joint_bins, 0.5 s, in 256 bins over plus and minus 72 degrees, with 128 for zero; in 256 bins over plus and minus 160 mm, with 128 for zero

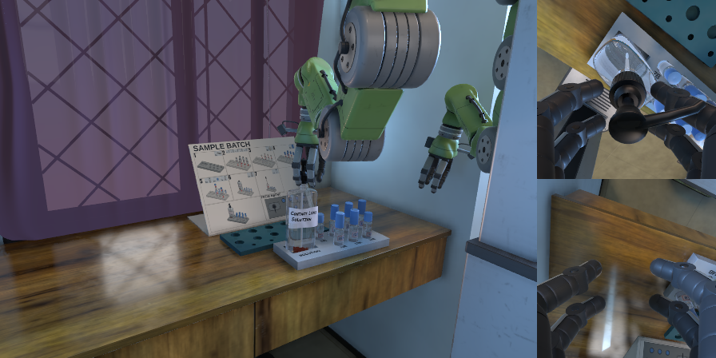R joints 37 -13 11 115 63 -137 -95, 357 -350 921, 18 9 -98, -39 92 1, 41, tips 19 -29 146, 18 29 147, -18 29 146, -18 -29 146. L joints -23 -17 48 84 64 -153 -146, 414 58 972, 0 0 -100, 59 -80 0, 40, tips 18 28 146, 18 -28 146, -18 -27 146, -18 27 146. Torso joints 828. Base. Camera -331 592 1206, 85 -47 -25, -48 -88 1

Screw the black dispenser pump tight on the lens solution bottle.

128 128 128 128 128 128 128 83 128 128 128 128 128 128 128 128 128 128 128 128 128 125 147 106 116 143 211 81 128 128 128 128 128 128 128 128 128 128 128 128 128 128 128 128
